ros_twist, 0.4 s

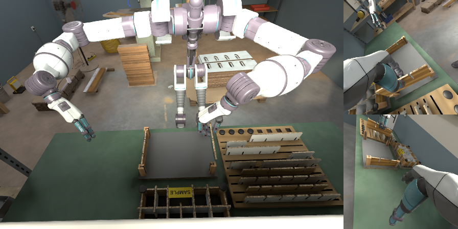R 624 -576 186, 0 0 -100, 66 75 0, 119, tips 21 -14 152, 30 130 154, 6 130 155. L 666 22 183, 3 17 -99, 0 99 17, 2, tips 21 -46 153, 30 -67 154, 6 -69 154. Base. Camera 1139 -123 772, -70 -4 -71, 1 100 -6

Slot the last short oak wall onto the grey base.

right_twist: {linear: {x: 0.000, y: 0.000, z: 0.000}, angular: {x: 0.00, y: 0.00, z: 0.00}}
right_gripper: {position: 0.119}
right_thumb: {thumb_x: 0.000, thumb_y: 0.000, thumb_z: 0.000}
right_index: {index_x: 0.000, index_y: 0.000, index_z: 0.000}
right_middle: {middle_x: 0.000, middle_y: 0.000, middle_z: 0.000}
left_twist: {linear: {x: -0.001, y: -0.026, z: -0.025}, angular: {x: 0.00, y: 0.00, z: 0.00}}
left_gripper: {position: 0.000}
left_thumb: {thumb_x: 0.000, thumb_y: 0.000, thumb_z: 0.000}
left_index: {index_x: 0.000, index_y: 0.000, index_z: 0.000}
left_middle: {middle_x: 0.000, middle_y: 0.000, middle_z: 0.000}
cmd_vel: {linear: {x: 0.000, y: 0.000}, angular: {z: 0.000}}
